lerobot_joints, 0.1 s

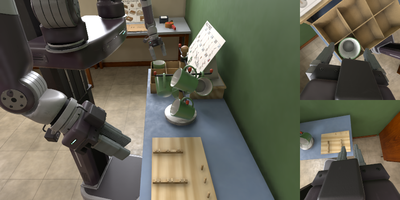R joints 71 27 39 106 -94 -45 12, 311 -437 353, 68 17 -71, 25 -97 1, 26. L joints 80 80 10 70 37 37 -147, 208 570 144, 33 -24 -91, -56 -83 2, 94. Torso joints 935. Base. Camera 446 -699 686, -20 79 -58, 97 22 -4
{"right_j1.pos": 71.0, "right_j2.pos": 26.5, "right_j3.pos": 39.0, "right_j4.pos": 105.8, "right_j5.pos": -94.4, "right_j6.pos": -44.5, "right_j7.pos": 12.0, "right_grip.pos": 28, "left_j1.pos": 80.2, "left_j2.pos": 80.2, "left_j3.pos": 9.5, "left_j4.pos": 70.3, "left_j5.pos": 36.9, "left_j6.pos": 37.1, "left_j7.pos": -146.8, "left_grip.pos": 100, "t1.pos": 934.9, "forward.pos": 0.0, "left.pos": 0.0, "turn_left.pos": 0.0}

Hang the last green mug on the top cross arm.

{"right_j1.pos": 71.1, "right_j2.pos": 26.5, "right_j3.pos": 39.0, "right_j4.pos": 105.8, "right_j5.pos": -94.4, "right_j6.pos": -44.5, "right_j7.pos": 11.9, "right_grip.pos": 28, "left_j1.pos": 80.4, "left_j2.pos": 80.0, "left_j3.pos": 9.9, "left_j4.pos": 70.4, "left_j5.pos": 37.8, "left_j6.pos": 36.5, "left_j7.pos": -147.7, "left_grip.pos": 100, "t1.pos": 934.9, "forward.pos": 0.1, "left.pos": 0.1, "turn_left.pos": 0.0}
